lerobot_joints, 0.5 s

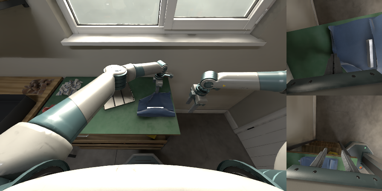R joints 93 60 -116 122 -102 70 -22, 483 -329 102, 0 0 -100, -100 6 0, 60. L joints 76 -10 -100 45 86 -75 -37, 681 -124 35, -1 0 -100, -100 6 1, 2. Torso joints 772. Base. Head 0 52. Camera 131 -3 690, 61 0 -79, 0 -100 0
{"right_j1.pos": 93.1, "right_j2.pos": 59.7, "right_j3.pos": -115.8, "right_j4.pos": 122.0, "right_j5.pos": -101.7, "right_j6.pos": 69.7, "right_j7.pos": -22.3, "right_grip.pos": 47, "left_j1.pos": 76.3, "left_j2.pos": -10.2, "left_j3.pos": -99.7, "left_j4.pos": 44.6, "left_j5.pos": 85.9, "left_j6.pos": -75.5, "left_j7.pos": -36.9, "left_grip.pos": 2, "t1.pos": 771.8, "forward.pos": 0.0, "left.pos": 0.0, "turn_left.pos": 0.0, "pan.pos": 0.1, "tilt.pos": 52.0}

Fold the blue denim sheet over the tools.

{"right_j1.pos": 93.0, "right_j2.pos": 59.7, "right_j3.pos": -115.8, "right_j4.pos": 122.0, "right_j5.pos": -101.7, "right_j6.pos": 69.7, "right_j7.pos": -22.4, "right_grip.pos": 47, "left_j1.pos": 77.9, "left_j2.pos": -14.0, "left_j3.pos": -108.3, "left_j4.pos": 35.6, "left_j5.pos": 98.2, "left_j6.pos": -73.9, "left_j7.pos": -43.5, "left_grip.pos": 0, "t1.pos": 772.2, "forward.pos": 0.0, "left.pos": 0.1, "turn_left.pos": 0.0, "pan.pos": 0.2, "tilt.pos": 52.0}
